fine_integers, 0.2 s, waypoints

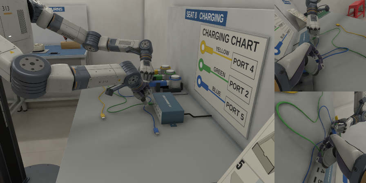R 656 12 25, 51 10 -86, -24 97 -3, 4, tips 18 33 107, 19 59 108, 6 45 62, -10 43 56, -22 42 50. L 609 199 39, -17 -18 -97, -27 95 -13, 0, tips 19 -38 106, 19 -51 109, 7 -45 64, -10 -43 57, -22 -42 51. Base. Camera 711 -848 435, -10 92 -38, 99 11 -1
65626,1223,2474,-3303,25767,551,414,1770,3276,10663,1894,5902,10823,629,4477,6237,-1022,4258,5586,-2196,4212,5049,60879,19937,3890,3814,-29160,2320,0,1876,-3790,10646,1937,-5134,10861,669,-4520,6362,-1028,-4285,5669,-2189,-4186,5148,0,0,0

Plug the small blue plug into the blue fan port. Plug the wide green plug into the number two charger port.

65807,1300,2261,-3318,25797,548,34,1707,3871,10366,1994,5302,10523,631,4480,6232,-1043,4284,5582,-2158,4212,5036,62044,20366,3890,3911,-29178,2334,0,1994,-5674,9407,2305,-3343,9446,669,-4529,6364,-1039,-4304,5663,-2148,-4190,5134,24,8,-5
